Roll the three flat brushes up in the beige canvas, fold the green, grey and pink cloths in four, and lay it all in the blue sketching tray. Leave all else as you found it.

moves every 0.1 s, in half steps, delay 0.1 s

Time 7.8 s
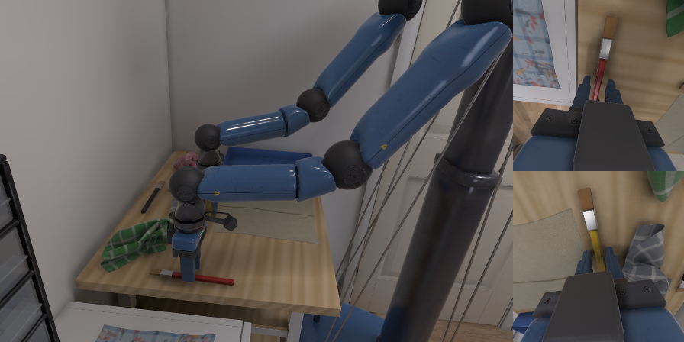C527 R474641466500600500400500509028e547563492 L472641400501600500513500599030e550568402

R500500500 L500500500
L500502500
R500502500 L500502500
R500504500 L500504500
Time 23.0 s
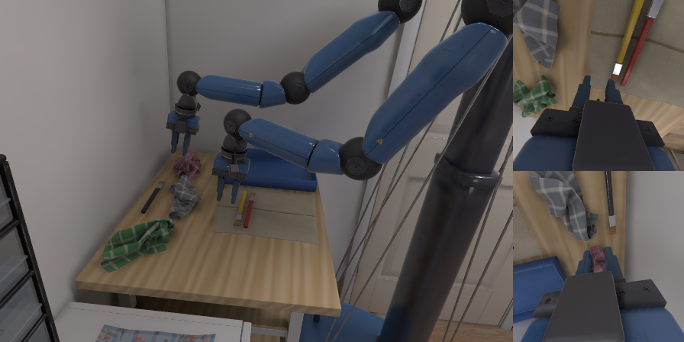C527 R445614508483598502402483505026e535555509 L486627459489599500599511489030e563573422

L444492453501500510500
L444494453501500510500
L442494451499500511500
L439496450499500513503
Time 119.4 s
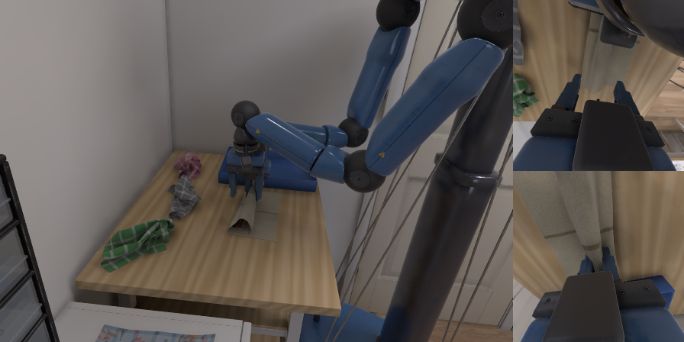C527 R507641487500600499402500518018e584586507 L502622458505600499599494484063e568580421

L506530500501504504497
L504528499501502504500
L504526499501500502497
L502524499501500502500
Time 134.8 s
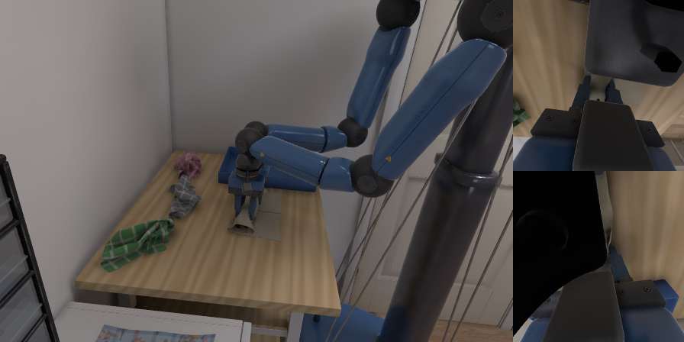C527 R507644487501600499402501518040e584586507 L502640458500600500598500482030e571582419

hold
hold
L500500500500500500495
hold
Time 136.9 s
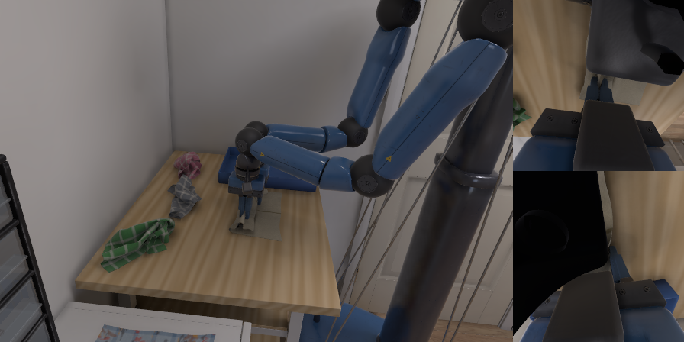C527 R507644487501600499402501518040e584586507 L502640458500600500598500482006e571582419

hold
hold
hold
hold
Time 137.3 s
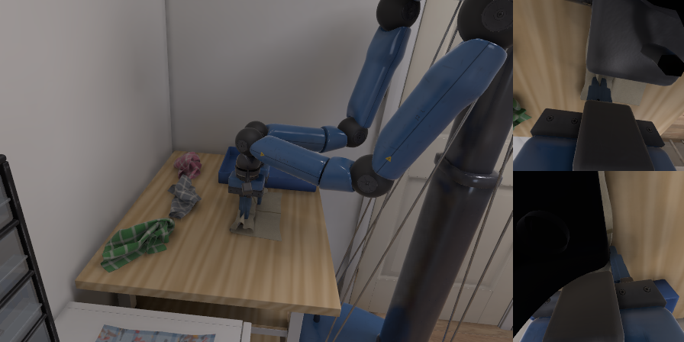C527 R507644487501600499402501518040e584586507 L502640459500600500598500482002e571582419

hold
hold
hold
hold
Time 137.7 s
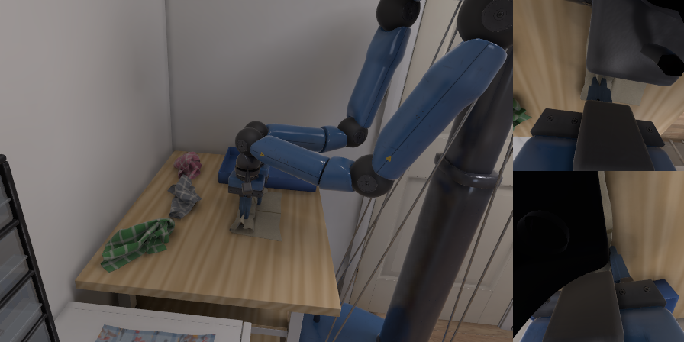C527 R507644487501600499402501518040e584586507 L502640459500600500598500482002e571582419

R500500500501500502496
hold
hold
hold
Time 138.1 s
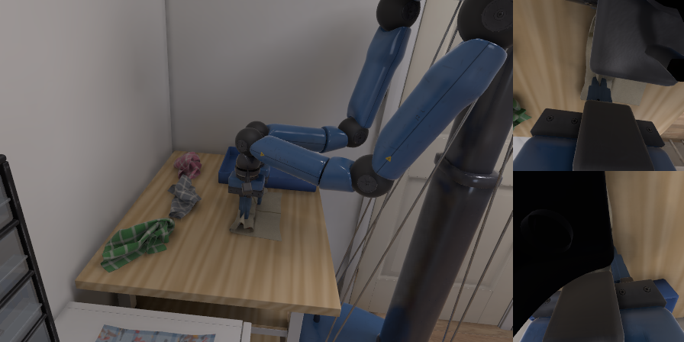C527 R507644487500600500402500518040e584586507 L502640459500600500598500482002e571582419

hold
hold
hold
hold
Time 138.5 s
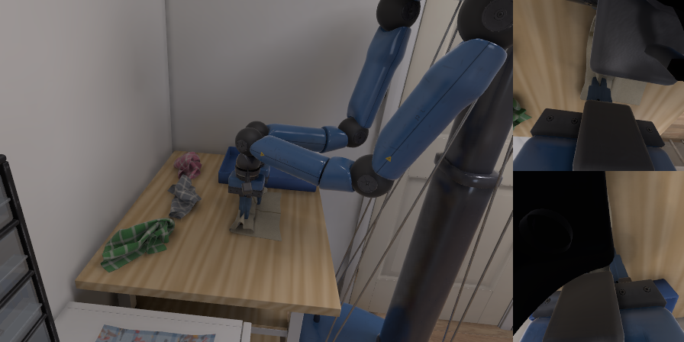C527 R507644487500600500402500518036e584586507 L502639458500600500598500482002e571582419

R500498500
R500492500
R502486499
R502482499
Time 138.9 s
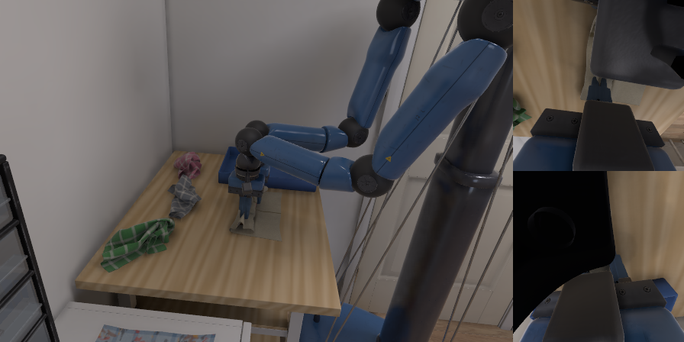C527 R507643487500600500402500518036e584586507 L502639458500600500598500482002e571582419

R502480499
R502484499
R500488500
hold
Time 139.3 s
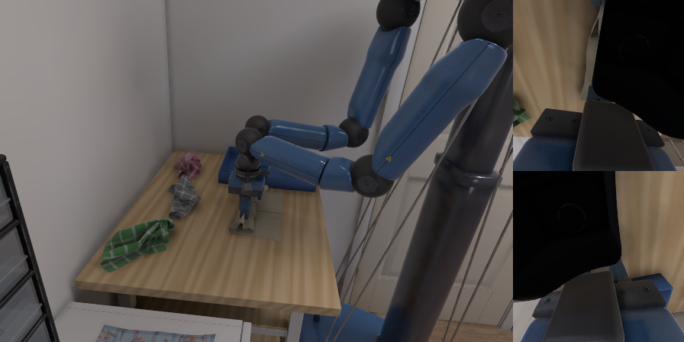C527 R507639487500600500402500518036e585586507 L502640458500600500598500482002e571582419

hold
R500500500499500498493
hold
hold
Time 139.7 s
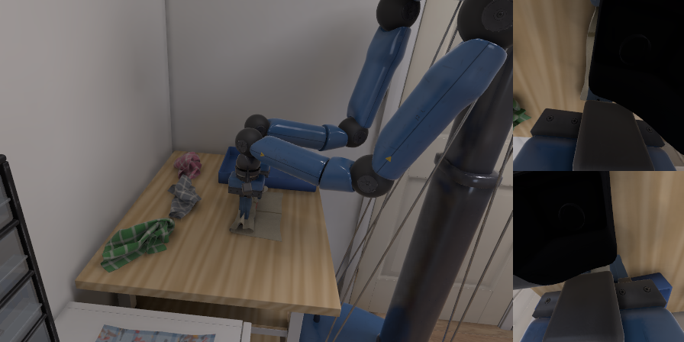C527 R507639487500600499402501518034e584586507 L502640458500600500598500482002e571582419

hold
R500500500500500500494
hold
hold
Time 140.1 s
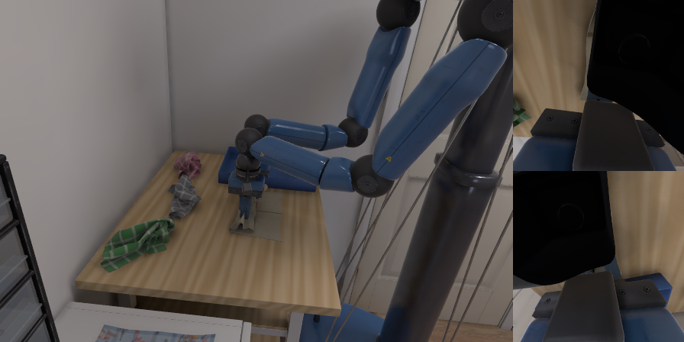C527 R507639487501600499402501518023e584586507 L502640458500600500598500482002e571582419

hold
R500500500500500500494
hold
hold
hold
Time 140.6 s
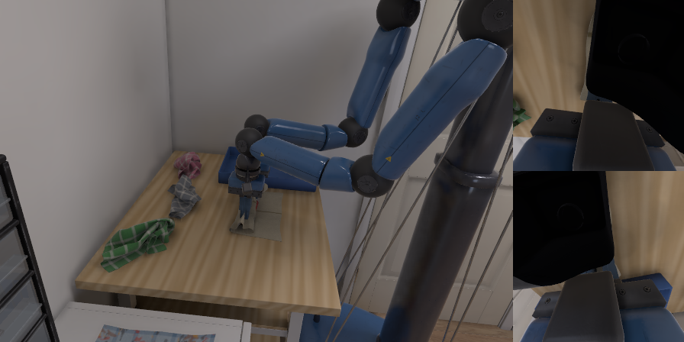C527 R507639487501600499402501518017e584586507 L502640458500600500598500482002e571582419

R500500500500500500493
hold
R502500499500500500493
hold
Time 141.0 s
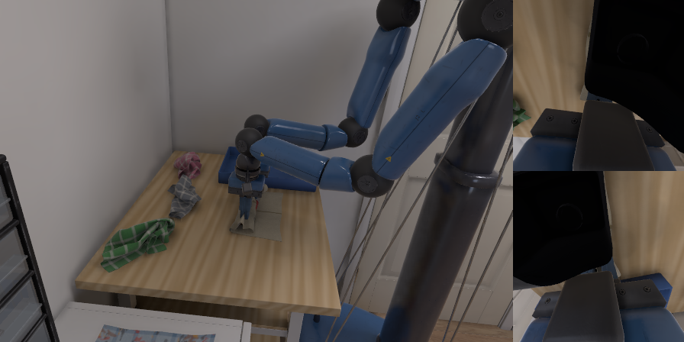C527 R507639487501600499402501518014e584586507 L502640458500600500598500482002e571582419

hold
R504500499500500500493
R504502499499502498493 L496496501501500502500
hold
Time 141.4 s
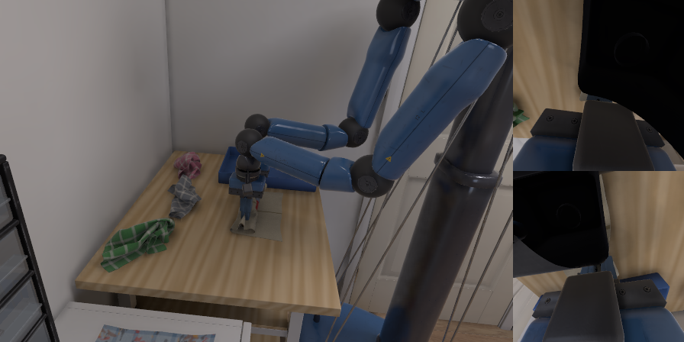C527 R507639487499600499401499517013e584586507 L502640458501600499598499482002e571582419

hold
hold
R501500502502504501500
hold
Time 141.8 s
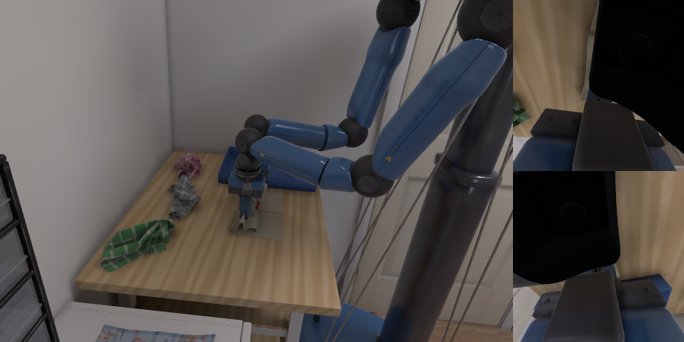C527 R507639487501600499401501516013e584586507 L502640458500600500598500482002e571582419

R500500500
hold
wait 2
R500500500500504500510
R500500500500504500509
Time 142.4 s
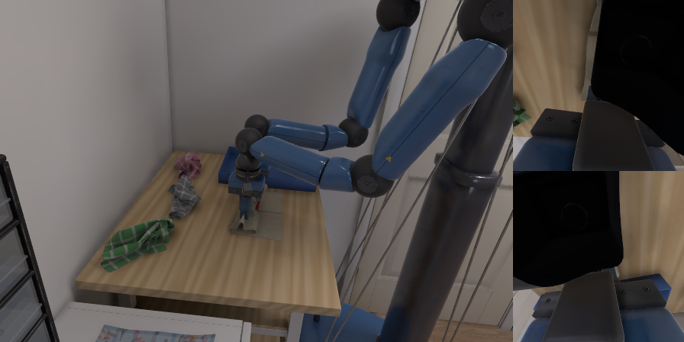C527 R507639487500600499401500516013e584586507 L502640458500600500598500482002e571582419

hold
hold
R500498500502502499497
hold
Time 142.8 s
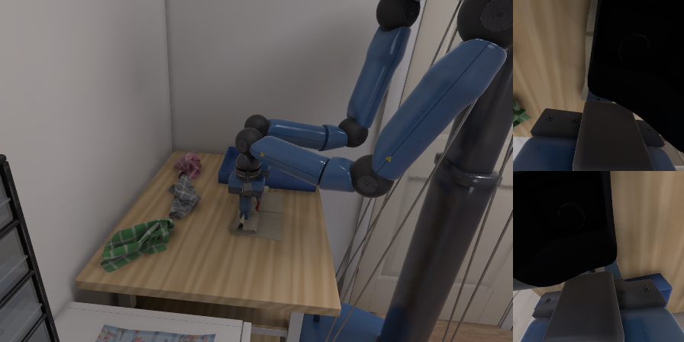C527 R507639487500600499402501518020e584586507 L502640458500600500598500482002e571582419

hold
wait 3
R500498500
R500492500
R500488500
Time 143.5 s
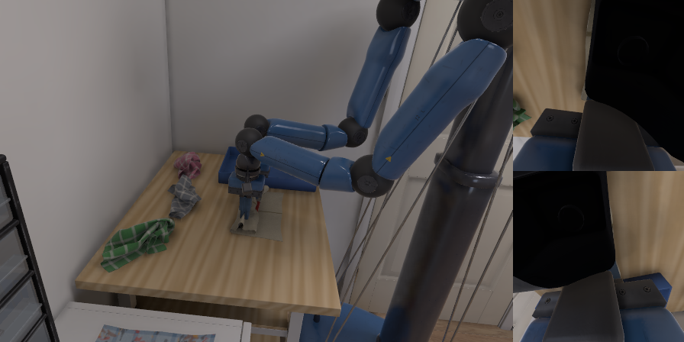C527 R507639487501600500402501518020e584586507 L502640458500600500598500482002e571582419

R500488500
R500490500
R500494500
hold
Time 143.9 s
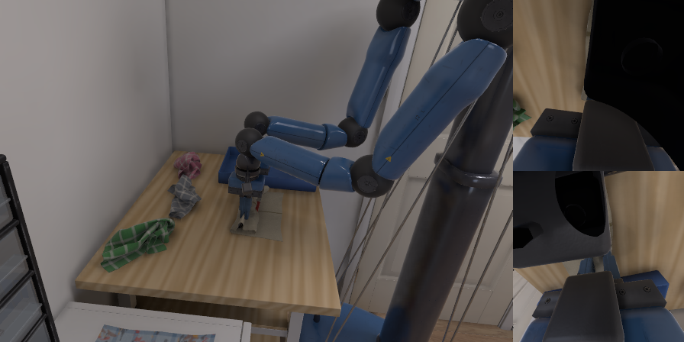C527 R507636487501600500402501518020e584586507 L502640458500600500598500482002e571582419

R502500499500500500496
hold
hold
hold
R500498500500500500493
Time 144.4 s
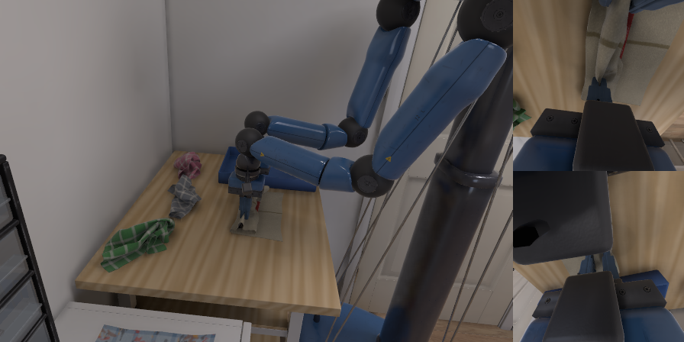C527 R507636487501600500402501518016e584586507 L502640458500600500598500482002e571582419

hold
R500500500
R500500500500500500497
hold
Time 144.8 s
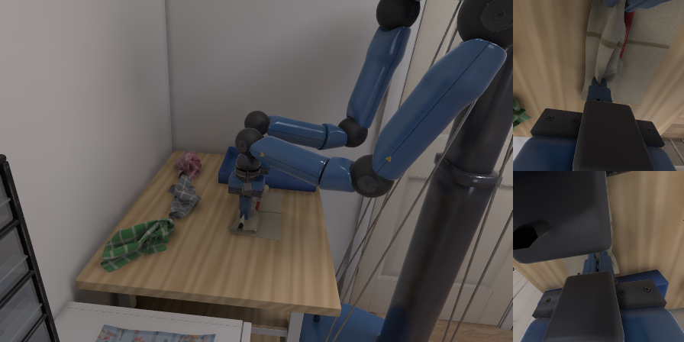C527 R507636487501600500402501518009e584586507 L502640458500600500598500482002e571582419

R500500500500500500495
hold
L500500500
hold
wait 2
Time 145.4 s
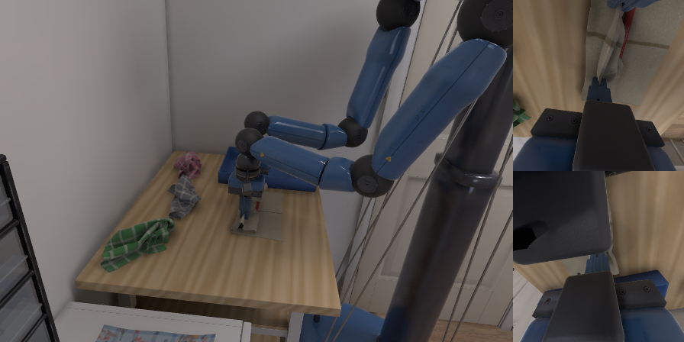C527 R507636487501600500402501518002e584586507 L502640458500600500598500482002e571582419

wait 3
R500498500 L500494500
R500496500 L500490500
R498492501 L498486501500498500500
R496492501500498500500 L498484501
R496492501 L496480501
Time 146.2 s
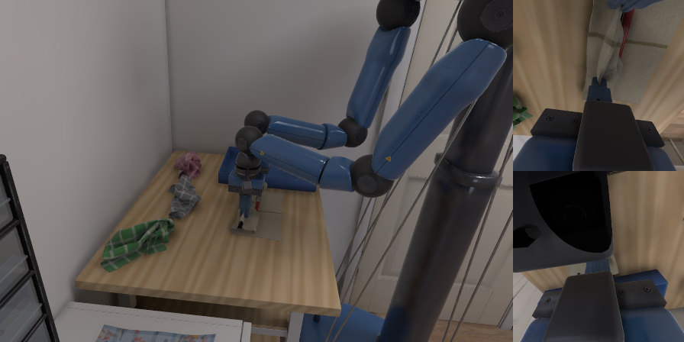C527 R507636487501600500402501518002e584586507 L501638458500600500598500483002e571582419

R496490501 L496480501500498500500
R496488501 L496480501
R494488502 L496482501
R492488502 L494484500
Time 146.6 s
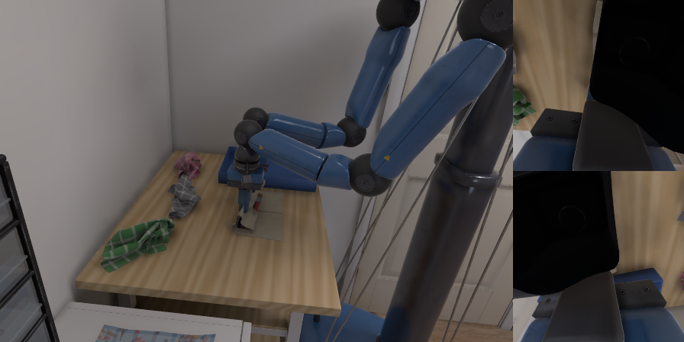C527 R506633487501600500401501517002e582586506 L501634459500600500599500484002e570581420

R490486501 L492484500
R488486501 L488484503
R486484504 L486484504
R486484504 L484484502
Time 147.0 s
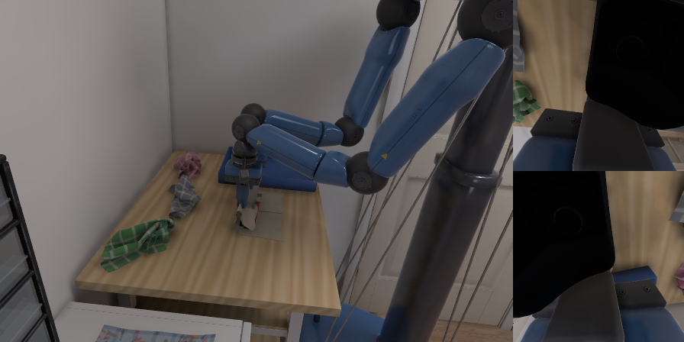C527 R504631488501600500401501517002e580585506 L499630459500600500599500484002e568580421

R484486502 L484486502
R484490502 L485490504
R483492505 L482494503
R480498503 L480498503
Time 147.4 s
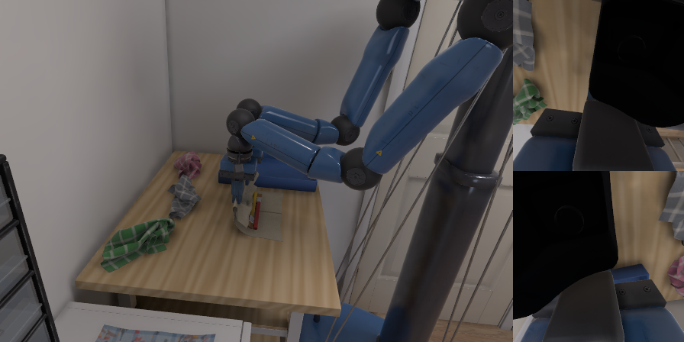C527 R500628488501600500401501517002e577585506 L495627460500600500599500484002e565579422

R478504504 L478502504
R476508504 L476508504
R474508505 L474510505
R476510504 L476510504
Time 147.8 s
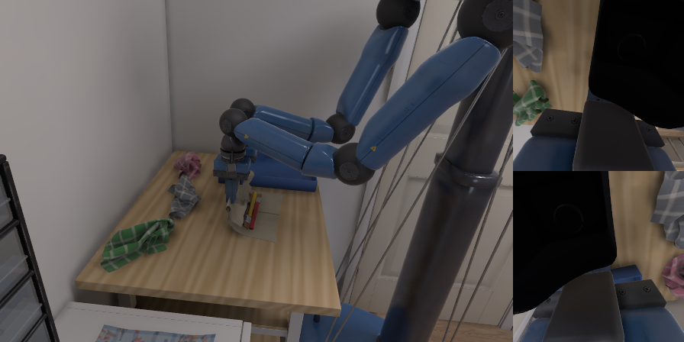C527 R496628489501600500401501517002e572583505 L490628460500600500599500484002e561576424

R478510504 L478508504
R484506502 L484506502
R490504501 L490504503
R496502501501498502500 L496502501
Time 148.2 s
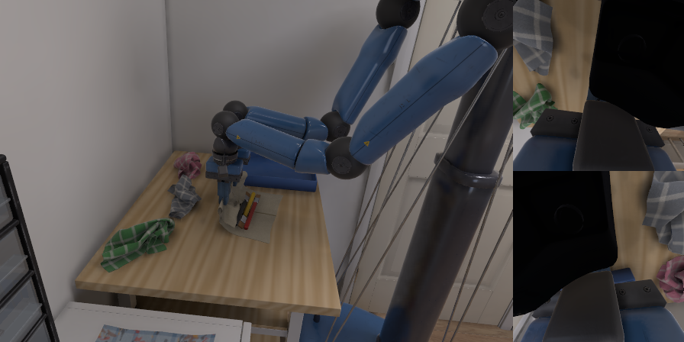C527 R491631490501600500401501517002e568582505 L485630461500600499599500484002e557574425

L500500500
hold
hold
R494504500 L494504502
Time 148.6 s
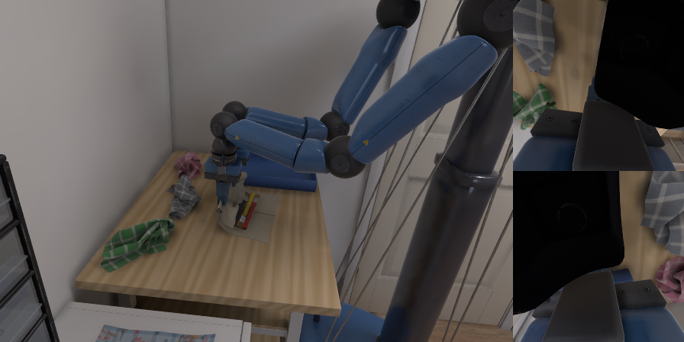C527 R490631490500600500401500516002e568582505 L485631461500600500599500484002e556573425

R488510501 L488510501
R484516502 L484516502
R482520503 L482518503
R483520505 L480518503
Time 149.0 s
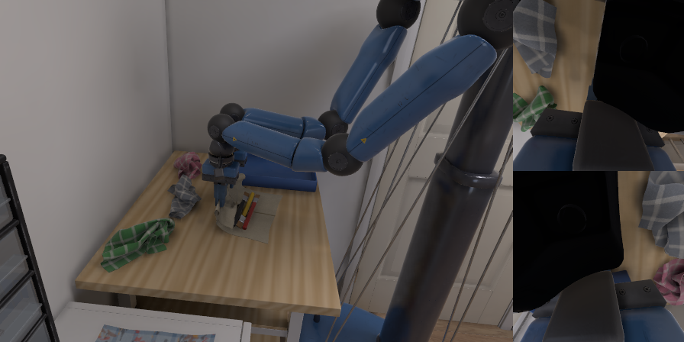C527 R488633490500600500401500516002e566581505 L483633461500600499599500484002e554572426

R485518504 L484518502
R488518503 L486518504
R488518501 L490518503
R488516501 L490518501
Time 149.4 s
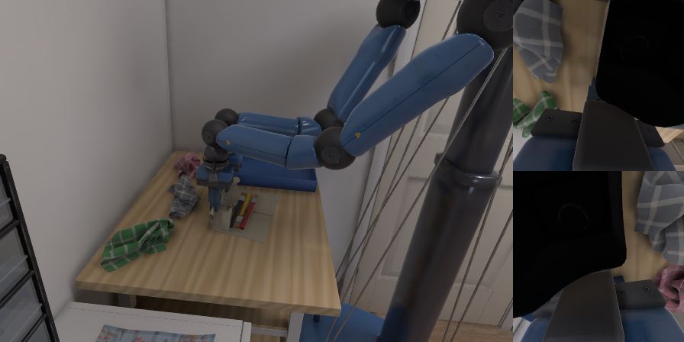C527 R485638491500600500401500516002e563580505 L479637462500600500599500484002e550569427

R490516503 L490518501
R492518502 L492516502
R494516502 L492514502
R494510502 L494512502
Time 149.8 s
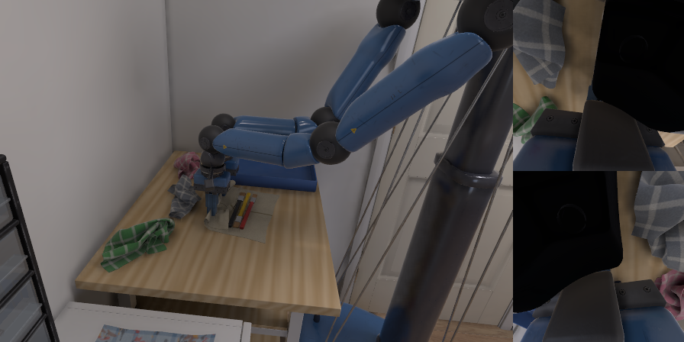C527 R482642491500600500401500516002e561579504 L477641462500600500599500484002e547567429

R496506501 L496508501
hold
hold
hold
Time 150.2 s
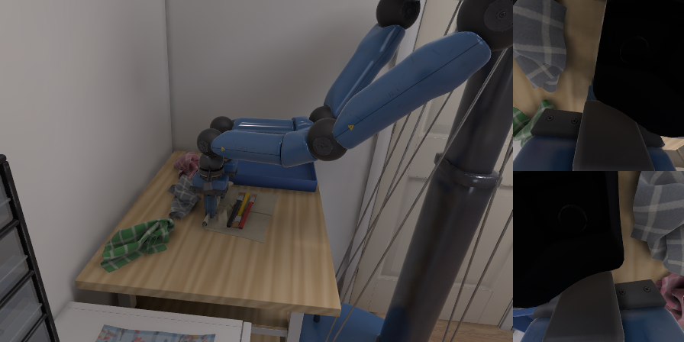C527 R481643492500600500401500516002e560578504 L476643463500600500599500484002e546565429

hold
R498502501498500501510 L498500501500500500510
R494502502498500501518 L494500500500500500518
R492502500 L490500501
R490500501500500500516 L490502501500500500520
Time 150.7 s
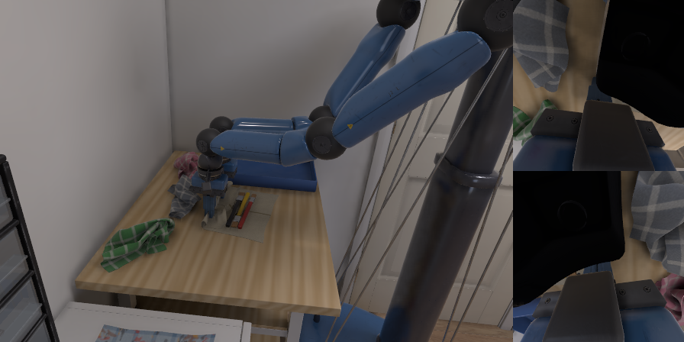C527 R481643492500600499401500516013e559578504 L475643463500600500599500484002e545565429

R488500501 L488500503
R486500504 L488498503500500500504
R486498504 L486500502
R486498502500500500504 L484500502
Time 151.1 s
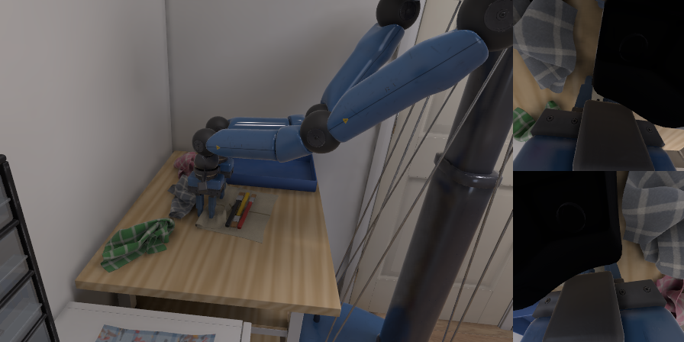C527 R478644492500600499401500516022e557576504 L472643463500600500599500484025e542561431

R484500502 L486498504
R486500502 L486498504500500500504
R490498503 L490498503
R494498502 L494498502
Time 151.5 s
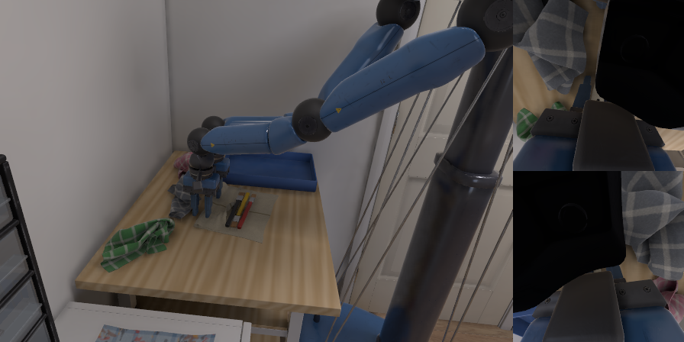C527 R475644493500600499401500516026e553574504 L469643464500600500599500484029e537555433

R496490501501500504500 L496492501501500504500
R498482501502500508503 L496482501503500510500
R498472501504500514500 L500474500502500514500
R498468501502500516500 L500468500502500516500
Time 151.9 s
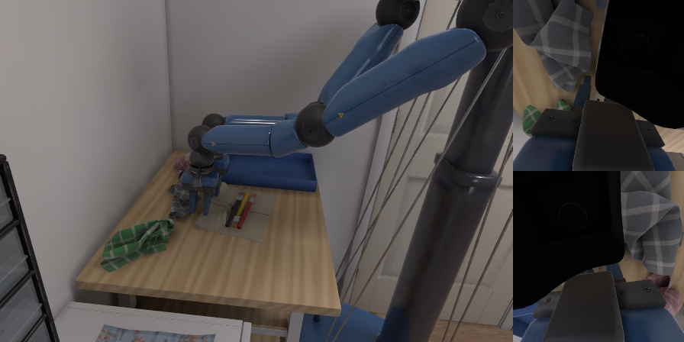C527 R473641493496600500401496516026e554575504 L468641464496600501599504484029e539558432

R500470500502500514500 L498470501504500514500
R500478500503500510500 L498478501503500510500
R498490501 L498490501
R498498501
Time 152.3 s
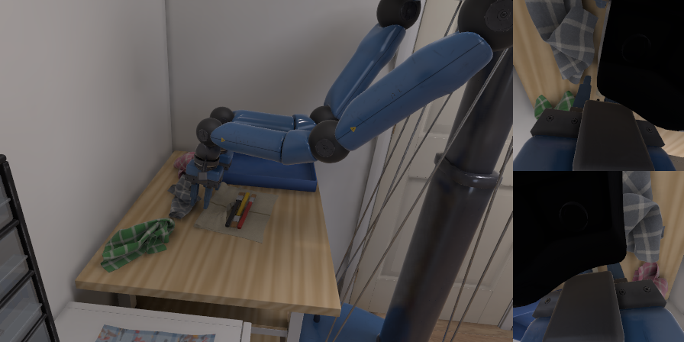C527 R473635493487599502402487516029e560578504 L468635464486599502598514484029e547566429

hold
hold
hold
hold
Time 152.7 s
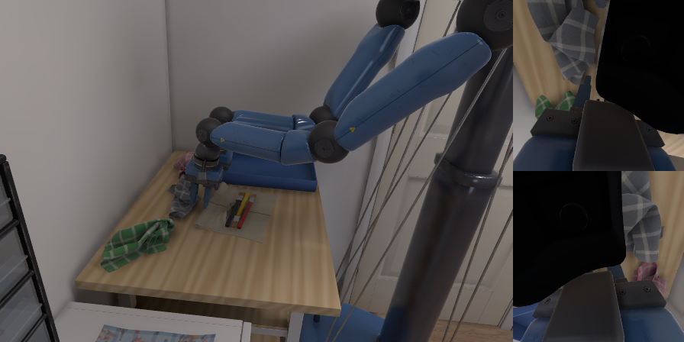C527 R473635493487599502402487516029e560578504 L467635464487599502598514484029e547566429

R501498498500502500500 L512492489499502498500
R501498498499502498500 L521488478499502496500
R503496495499502496500 L529486468499502496500
R504496493499502496500 L535482462498504494500
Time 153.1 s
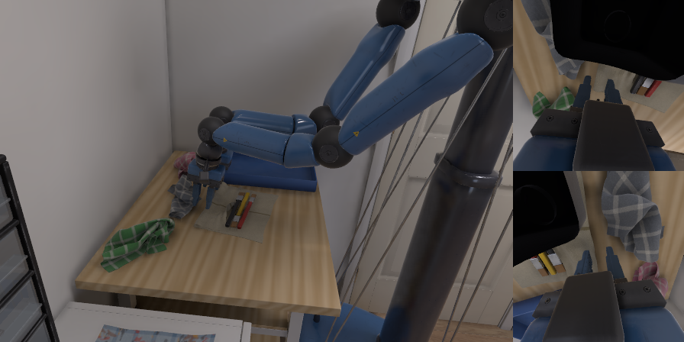C527 R473635493488599502402488517029e559578504 L470633461488599502598512483029e549568427

R508496492499502496500 L543482458498504492500
R508496492498502494500 L545482457498504492500
R508496490498502494500 L543486460498504494500
R509496485498504494497 L542492462498504494500
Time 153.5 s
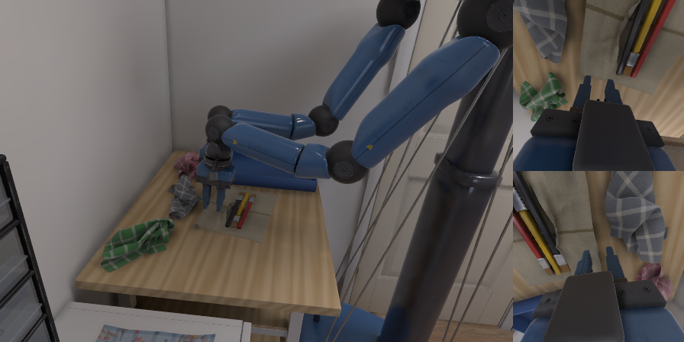C527 R475634491492600501402492519029e558577504 L480629452493600501598507480029e557575421

R511498480499504496497 L542496464498502494500
R516500473499504496500 L543498466498500494500
R521502463498504494500 L545500467
R526502456498504494500 L545500467499500496500
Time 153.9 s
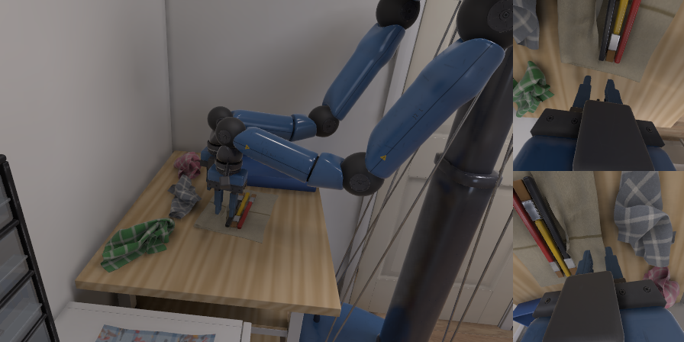C527 R478634486495600500403495522026e559577502 L489629444497600501598503478029e564580417

R527502452498504494500 L544500470498500494500
R525502454498504494500 L543500474
R521502463 L536500480
R516504473499502498497 L529500486499500498500
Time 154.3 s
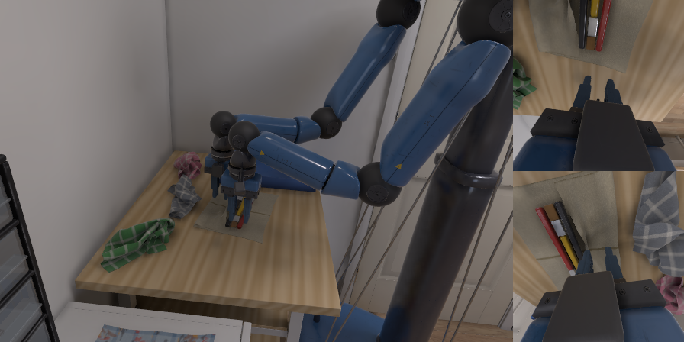C527 R483635476499600500403500525026e560578499 L499629438499600500598501478029e573583413

R508506483499500498497 L521502492
R504508491 L517504495
R502510493500500500500 L516504498
R503510495 L514506498
